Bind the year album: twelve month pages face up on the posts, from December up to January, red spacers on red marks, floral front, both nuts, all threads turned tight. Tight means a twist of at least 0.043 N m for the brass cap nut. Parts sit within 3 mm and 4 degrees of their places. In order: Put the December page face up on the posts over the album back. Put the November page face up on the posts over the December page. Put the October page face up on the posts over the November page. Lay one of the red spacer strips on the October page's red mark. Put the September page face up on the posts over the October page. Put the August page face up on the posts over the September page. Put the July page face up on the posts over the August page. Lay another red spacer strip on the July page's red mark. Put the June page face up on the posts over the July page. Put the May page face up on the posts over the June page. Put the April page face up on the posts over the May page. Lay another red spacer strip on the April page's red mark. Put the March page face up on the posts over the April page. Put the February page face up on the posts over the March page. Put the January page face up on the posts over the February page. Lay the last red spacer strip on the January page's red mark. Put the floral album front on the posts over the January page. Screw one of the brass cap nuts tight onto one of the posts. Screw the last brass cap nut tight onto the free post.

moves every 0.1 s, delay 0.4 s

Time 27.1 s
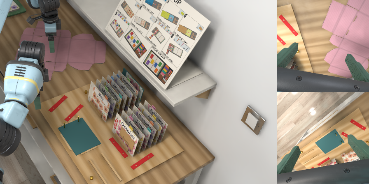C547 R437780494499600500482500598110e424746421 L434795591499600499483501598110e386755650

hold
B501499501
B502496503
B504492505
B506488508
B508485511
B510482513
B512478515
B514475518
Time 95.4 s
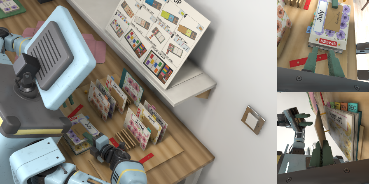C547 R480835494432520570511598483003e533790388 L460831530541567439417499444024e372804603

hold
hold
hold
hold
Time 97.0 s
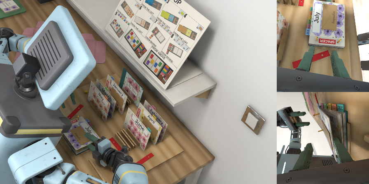C547 R485837487433525570514597480049e530786381 L461833531530577443408507461038e383806604

R548489489521496479500 L504508508520524501500e536490496
R548490490521496479500 L505507508520524502500
R547493493521496479500 L505507508519524502500
R546496497520496479500 L506506508518522501500
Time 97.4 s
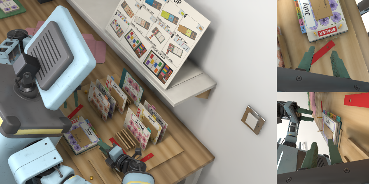C547 R501833480435525572538592502025e525787372 L462837534512591461401513500038e400804603

R545501504520496479500 L505505506515518500500
R545506511521497479500e513507523 L504503505511513500500
R544511515521497479500e517509532 L502502503506507500500
R542512517520496480500
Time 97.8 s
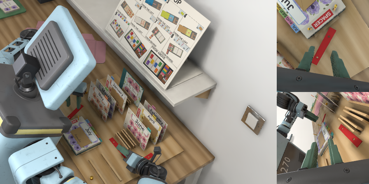C547 R522830476439523576564570530025e525788372 L465841537501599487408506538038e414801600

R533511514516497484500
R523507510511499489500
R512504505506500494500
hold
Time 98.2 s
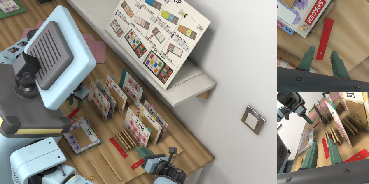C547 R542833480441519579579535550025e531792384 L466842539500600500415500553038e418800598

hold
hold
L500510499
L500520499
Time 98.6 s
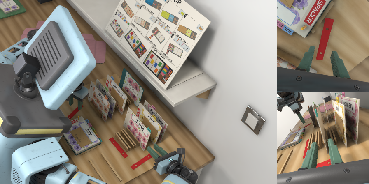C547 R551836483442516580582515556025e533795389 L466842539500600500415500553038e418800598

L500521499
L500515500500501500500
L500508500
L500503500
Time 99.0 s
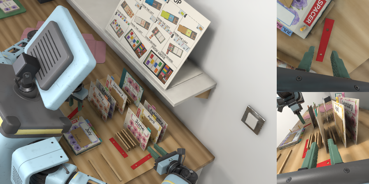C547 R550836483442516580582516556025e533795389 L466845538500600500415500553038e418801598

hold
hold
L500500500500500500462
hold
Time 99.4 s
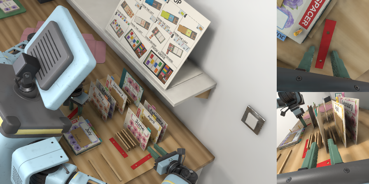C547 R550836483442517580582516555025e533795389 L466850538500600500416500554038e417805598

hold
hold
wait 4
L500496500
L500487500
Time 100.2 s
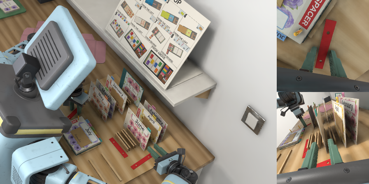C547 R550836483442517580582516555025e533795389 L466850538500600500416500554019e417805598

L497480495500504500500
L492477488500512501500
L487479481500519501500e511485499
L485484478500522500500e512479498
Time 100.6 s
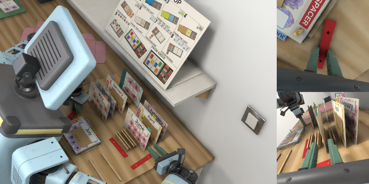C547 R550836483442517580582516555025e533795389 L466848538500600500416500554019e418803598

L485490480500521500500e511480497
L489493484500516500500e509488498
L494496490499509500500
L497498496499504501500
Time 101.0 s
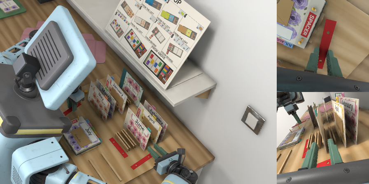C547 R550836483442517580582516555025e533795389 L461839532500600500431500573019e422797597

hold
hold
hold
L509502493
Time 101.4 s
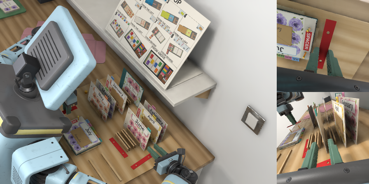C547 R550836483442517580582516555025e533795389 L457837527500600500444500583019e424794596

L517504486
L520504483
L518504485500500499500
L511505491
L504506497
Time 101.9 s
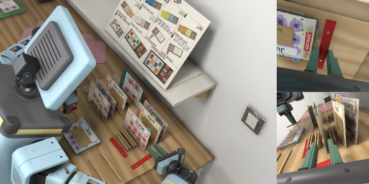C547 R550836483442517580582516555025e533795389 L460838525500600500444500583019e429794594

L501506500
L500506500
hold
hold
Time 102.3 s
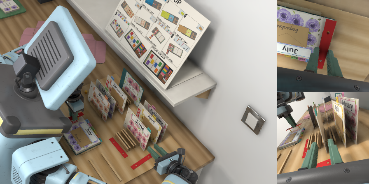C547 R550836483442517580582516555025e533795389 L466840520500600500444500583019e434796590

L500500500
hold
R499500501 L500501500
R495500506 L500505500
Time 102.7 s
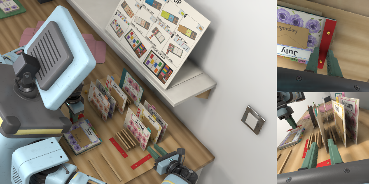C547 R550836483442517580582516555025e533795389 L466842520500600500444500583019e434797590

R491500513500500499493 L500509500
R486500519501500498500 L500511500
R483499521502500497500 L500510500
R484500518502500497500 L500506500
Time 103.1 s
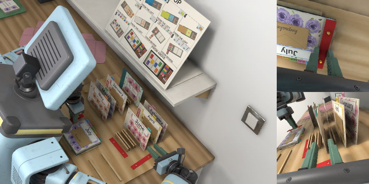C547 R550836484442517580582516555025e533795389 L466842520500600500444500583019e434797590

R487500514502500497483e502498505 L500503500500500500511
R493500508 L500501500
hold
hold
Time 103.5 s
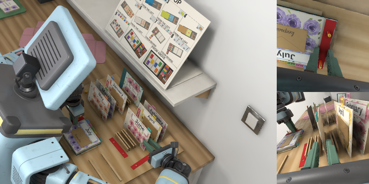C547 R543836492443517580582512556018e534796391 L466846520500600500444500583019e433800590

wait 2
L500499501
L500488501
L500477500499499500494
L498477501495492501500
R500498500 L496483503491484502500
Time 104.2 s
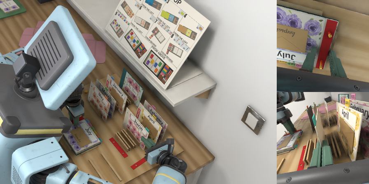C547 R542836495443517581582510556001e534795392 L466846520500600500444501583030e433799590

R500489500 L495490504487478502500e474502516
R501478501 L494495505484475502500
R504467503499500502500 L494497505483473503500
R504462503496500505500 L495497505483473503500
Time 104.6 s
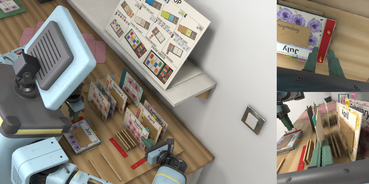C547 R542836494443517581582510556001e534795392 L465838520500600495437504578024e431796592

R494465497491501511500 L495497506483473503500
R480473490485502517500 L495497506483473503500
R467487485481503521500e491484476 L496497506483472502500
R459500483479503522500e490488476 L496496506484472502500
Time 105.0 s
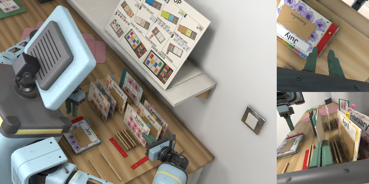C547 R542827495443517580582511556001e534792391 L463836522501597475415514552024e420799598

R455507482479503523500e489493477 L497496507484473503500e456501505
R453508482479503523500 L497496507483473503500
R453508483479503523500 L497496508483473502500
R453509484479503523500 L497497508484475502500
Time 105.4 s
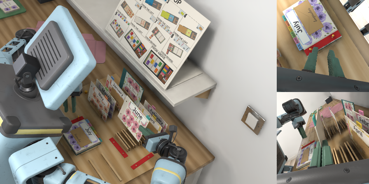C547 R532816491441520578576545546001e530784381 L461834525513586452401517503024e397804604

R453510487479503523500 L498497507487479502500
R453514492479503524500e498499497 L499498505491485501500
R455519504480502522500 L500498502495492500500
R459523514481502520500
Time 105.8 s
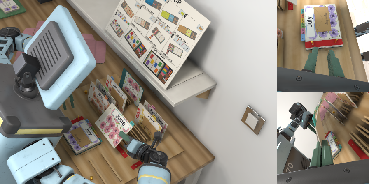C547 R512819484437522575556580524001e525783373 L460832528532574441408507460024e378804604

R468522516485501516500
R478516513490501511500
R489508507
hold
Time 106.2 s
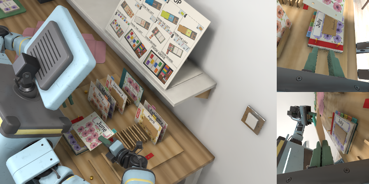C547 R492826484433521571525597495001e528784376 L460831530542567439418500443024e372802604

R500500500500500500500
hold
R500500501 L500500502
R498500505500501500500 L498500512496500499500
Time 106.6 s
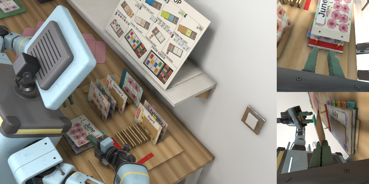C547 R484832489431520570511598483001e531786383 L460831530542567439417500444024e372802604

R495501508 L496499524492500497500
R493501510 L494498536487500495500
R494501510 L495497546484499494500
R497504506 L504498550481498493500
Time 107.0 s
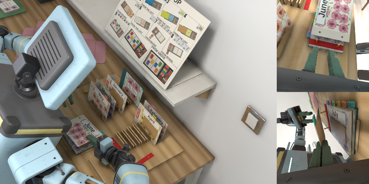C547 R484832489431520570511598483001e531786383 L460831532542566438417499444024e369802603

R499507502 L515501547480499492500
R500507500 L528505539480499491500
R501507500 L537508531482499492500
L534509522486499494500
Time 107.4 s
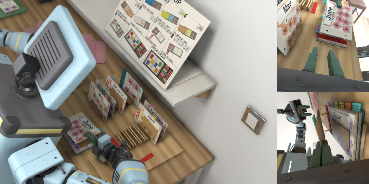C547 R481833493431520570511598483001e533788387 L460830551548547426418492443024e357798601

R500501500 L526506514490499496500
L514503506
hold
L500500500500500500500
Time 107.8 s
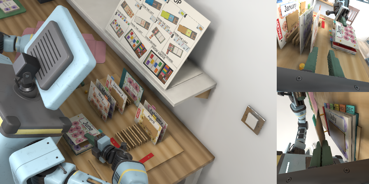C547 R482835493432520570511598483001e533789388 L473833565553520417418486445024e368812600

hold
hold
R500503500499500499500 L505501493
R499506500498500498540 L510501486500500500493
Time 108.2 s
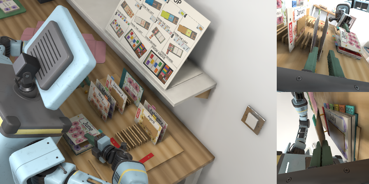C547 R481835493432520570511598483001e533789388 L477834566553516417418485445024e372815600

R500505500498500499540 L514500480501500499500
R500503500499500500535 L515500477502500497500
L513500479502500497500
L510500484502500497483
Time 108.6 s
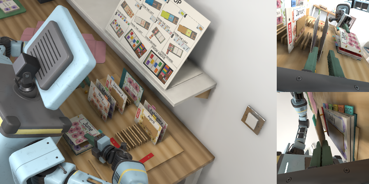C547 R481836493432522570512597481008e533789388 L479834563553515417418485445020e373816600

L505499491
R500501500
hold
R501500499
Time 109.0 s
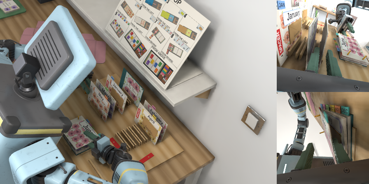C547 R481837493432523570512597480043e533789389 L484834555554516417417489445003e377819599

R506499492
R512498484500500499500
R516496480502500498500
R517493480505499496481
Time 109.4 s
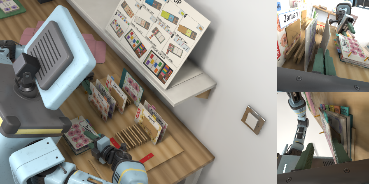C547 R481837493432523570512597480043e533789389 L484834554554516417417490445001e378819599

R515486488512498491500
R513479497519497485500 L500498500
R512475501522497482500 L500489501
R512474501523496482500 L501478502
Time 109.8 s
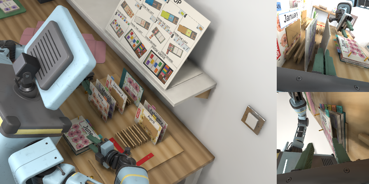C547 R487836485432522570516597484035e529787379 L484834554554516417417490445001e378819599

R512473501524496482500 L504468503499500502500e504485507
R512474502523497483500 L505463503496500505500e506482508
R509479502518497487500 L495464491491500511500
R506486501513498491500 L484472475487500517500
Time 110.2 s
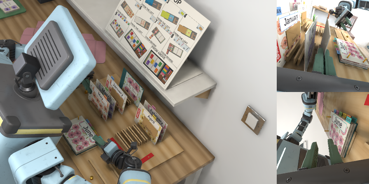C547 R493826484434518573540591514024e526787373 L485829554554515417417490445001e378818600

R503493500507499495500 L483485459486500520500
L487496449485500520500
L491502446485500520500
L492502448486500519500
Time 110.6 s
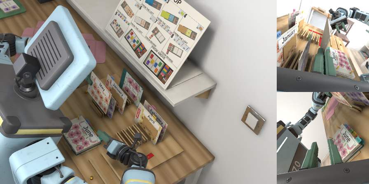C547 R497817485434512574557573538024e524788371 L482815550551515415420471447001e377810602

R500500500 L493501458489501515500
L494501470492501511500
L497500485496500506500
hold
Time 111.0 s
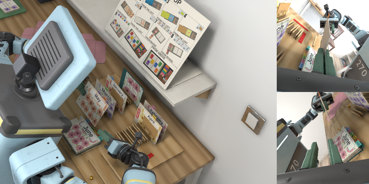C547 R497816485434512574558571540024e524788371 L477814528547512412434438457001e379810603

L500500500
hold
R499500501
R495499507
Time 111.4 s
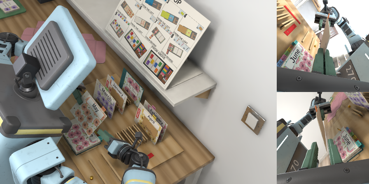C547 R497816485434512574558571540024e524788371 L475814520545511411441429462001e381811603

R491498515
R487498521
R485499524500501499500e512499522
R486499521e510500521
R489500516501500500476e508501516
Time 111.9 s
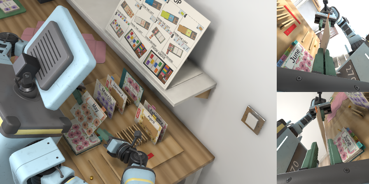C547 R495816488434512574558571540024e526788374 L475814520545511411441429462001e381811603

R493500508
hold
hold
R500500500500500500500 L500501500500500500523
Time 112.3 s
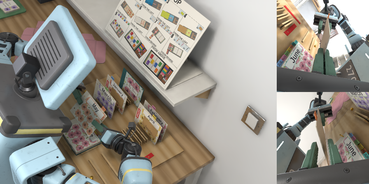C547 R490816497434512575558571540020e531788382 L475814520545511411441429462001e381810602

R500500500
L500500500
hold
R501500499 L499500501
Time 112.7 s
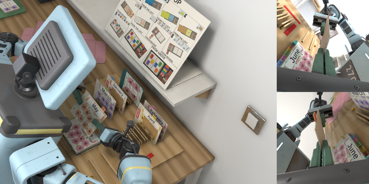C547 R489816498435512575558571540001e531788383 L475814520545511411441429462002e381811602

R504502493498500502500 L495499510
R506504487495501505500 L489499518502500499500
R502510487488502510500 L486504518509502497500
R495517490482502515500 L485511513517504495500
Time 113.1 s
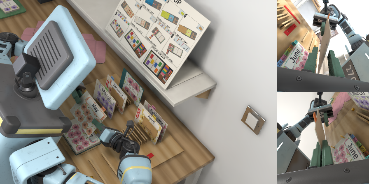C547 R489816498435512575558571540001e531788383 L475814520545511411441429462024e381811602

R492520492479502518500 L486516508523506492500
R491520493477502519500 L486519505527507491500
R491520493477502519500e503494506 L487520503529507491500e497482504
R491520493478503518500e503495507 L488519503529507491500
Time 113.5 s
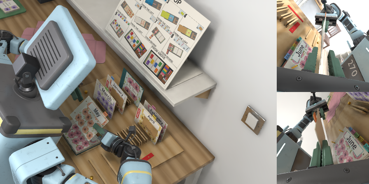C547 R490820493434514574548584526001e529788379 L470816527543520412437437455024e374806603

R493516494482502514500e503495506 L488519504528507491500
R495511496488501510500 L489518504527506491500
R498506499494501505500 L491514503522505493500
L494509502516504495500
